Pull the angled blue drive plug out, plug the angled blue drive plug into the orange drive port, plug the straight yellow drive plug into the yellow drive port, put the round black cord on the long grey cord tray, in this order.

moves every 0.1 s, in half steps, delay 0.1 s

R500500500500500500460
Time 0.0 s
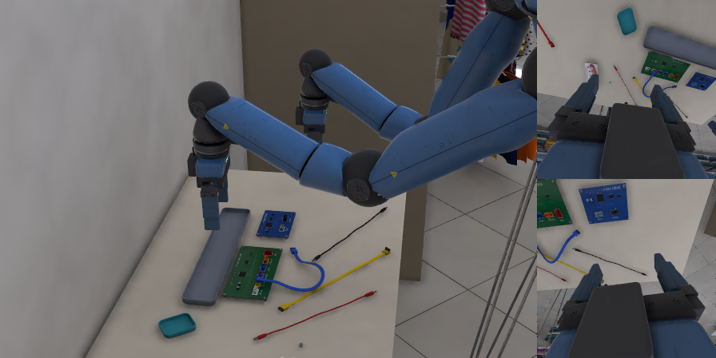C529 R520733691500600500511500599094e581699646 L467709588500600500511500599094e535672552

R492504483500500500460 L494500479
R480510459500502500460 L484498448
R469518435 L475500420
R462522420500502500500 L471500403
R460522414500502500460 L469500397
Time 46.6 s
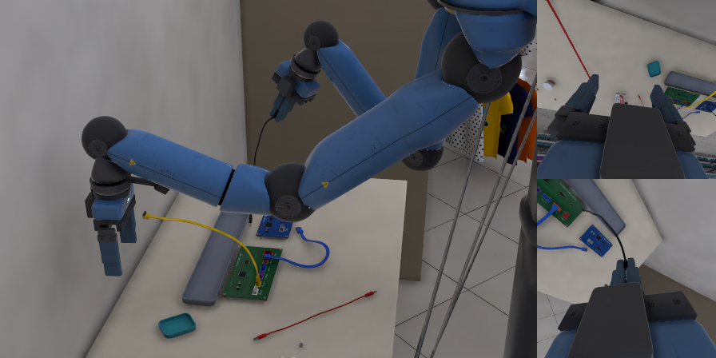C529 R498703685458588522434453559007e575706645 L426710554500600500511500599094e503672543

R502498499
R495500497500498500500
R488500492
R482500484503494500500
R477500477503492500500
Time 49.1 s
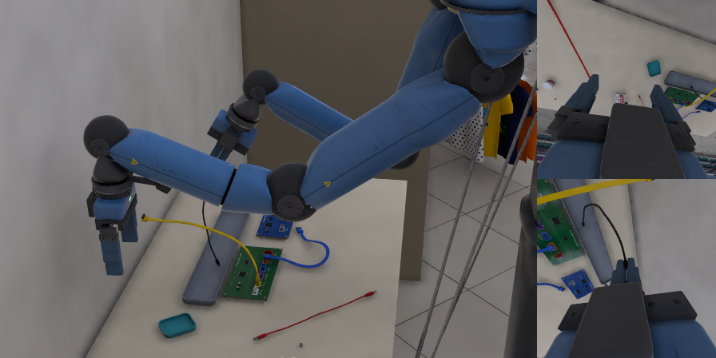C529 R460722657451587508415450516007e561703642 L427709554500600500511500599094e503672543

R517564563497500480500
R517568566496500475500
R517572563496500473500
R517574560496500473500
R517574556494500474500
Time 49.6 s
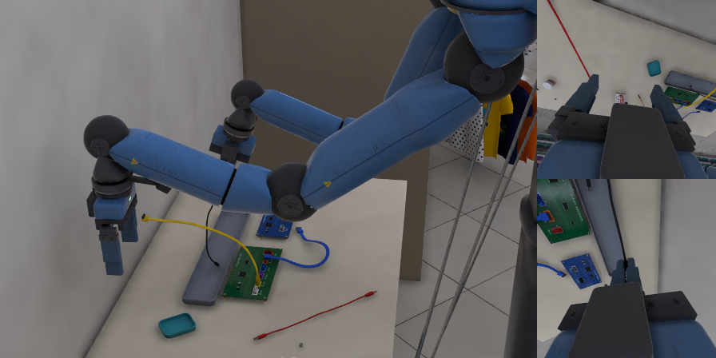C529 R464741674472596505406472517007e556701648 L427709554500600500511500599094e503672543

R514574550496500475500
R512574541498500478500
R512572537498502481500
R509566531498500484500
R508556527498500488500
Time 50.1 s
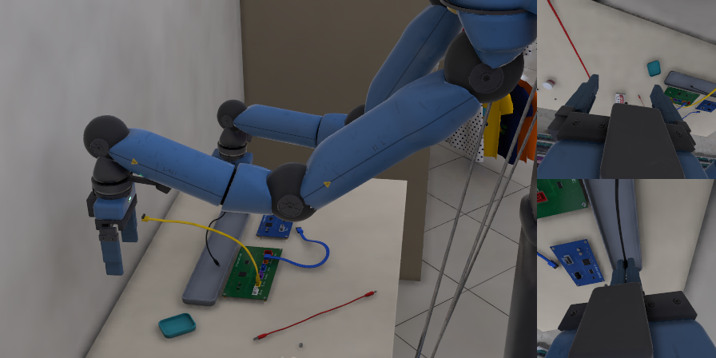C529 R468761686494600501402494518007e546696655 L427709554500600500511500599094e503672543

R506548521499500493500
R504540515501500494500
R503528510
R503520507
R502514506500500500500
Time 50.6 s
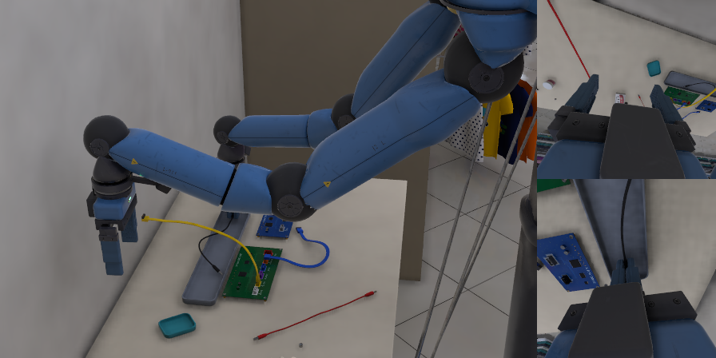C529 R469773691500600500402499518007e540692660 L427709554500600500511500599094e503672543

R500508503
R500504500
hold
hold
R500498500
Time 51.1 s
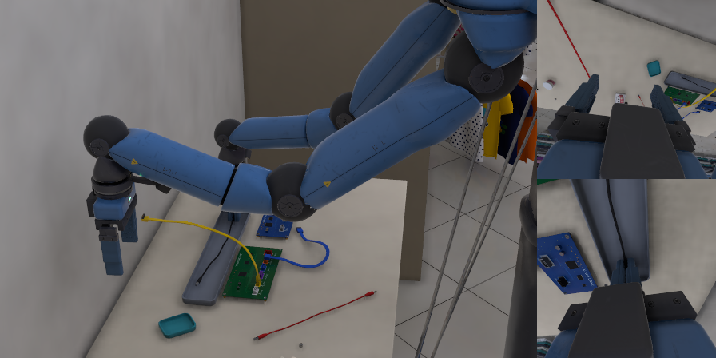C529 R469775691500600500402500518007e539691660 L427709554500600500511500599094e503672543

hold
hold
hold
R497498500
hold
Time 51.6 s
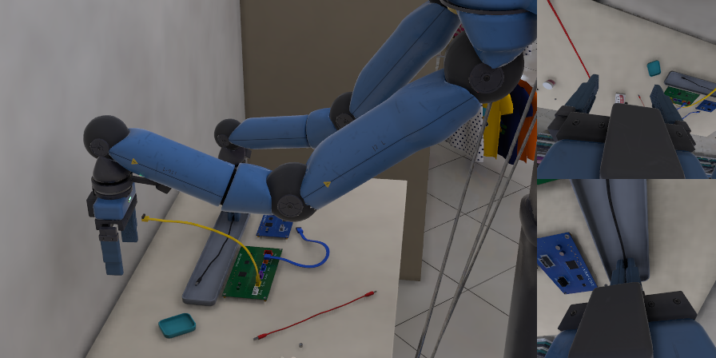C529 R469775691500600500402500518007e539691660 L427709554500600500511500599094e503672543

hold
hold
hold
hold
hold
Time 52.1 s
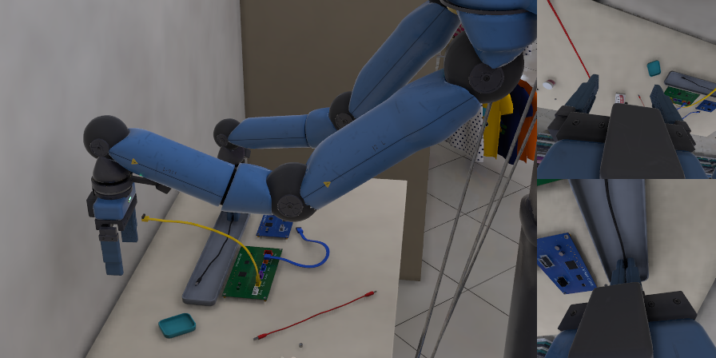C529 R469775691500600500402500518007e538691660 L427709554500600500511500599094e503672543

hold
R500500500500500500515
hold
hold
hold
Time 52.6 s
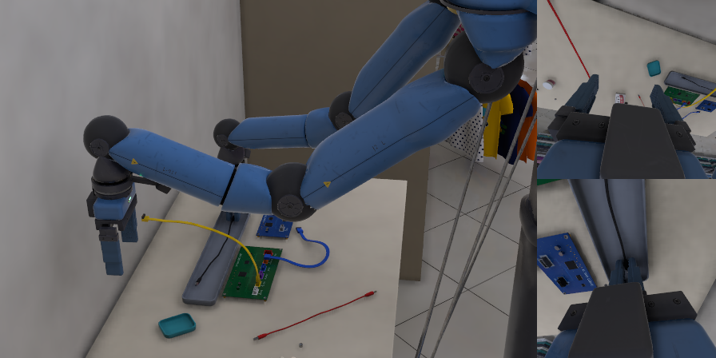C529 R469775691500600500402500518018e538691660 L427709554500600500511500599094e503672543

hold
hold
R502492499
R502468499
R500440500500500500533
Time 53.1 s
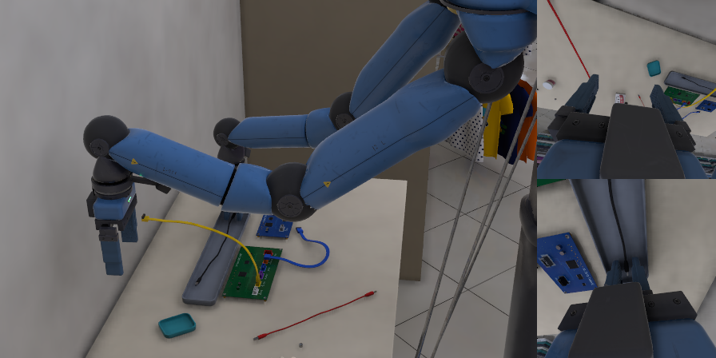C529 R469773691500600500402500518022e539691660 L427709554500600500511500599094e503672543

R500416500
R503406500
R503416500
R502440499
R500468500
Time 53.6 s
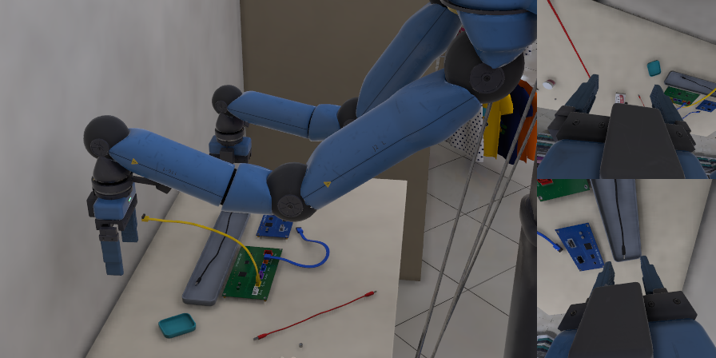C529 R469752691499600500402499518055e542694659 L427709554500600500511500599094e503672543

R500490500499500498500
hold
R500500500
hold
hold
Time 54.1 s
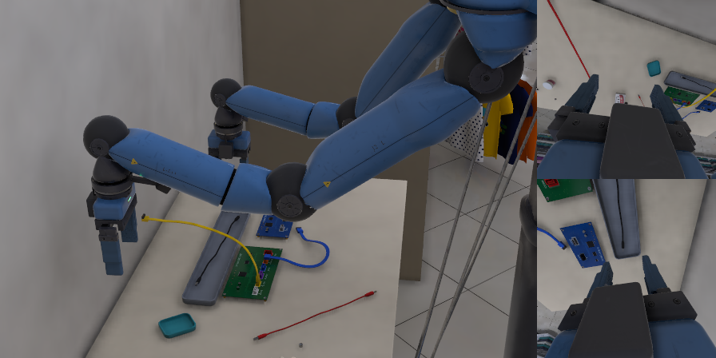C529 R469749691500600500402500518055e542693659 L427709554500600500511500599094e503672543

hold
hold
hold
hold
hold
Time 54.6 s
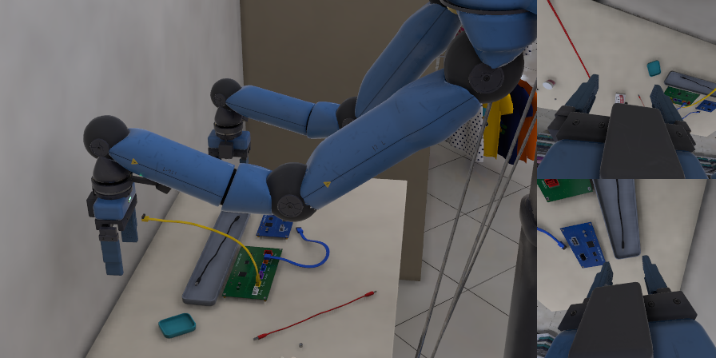C529 R469749691500600500402500518055e542693659 L427709554500600500511500599094e503672543

hold
hold
hold
hold
hold
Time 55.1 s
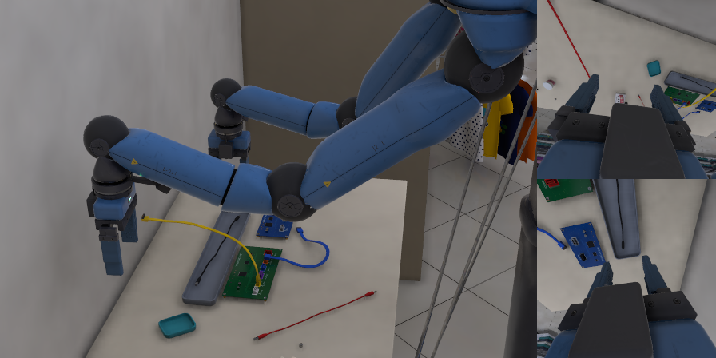C529 R469749691500600500402500518055e542693659 L427709554500600500511500599094e503672543

done
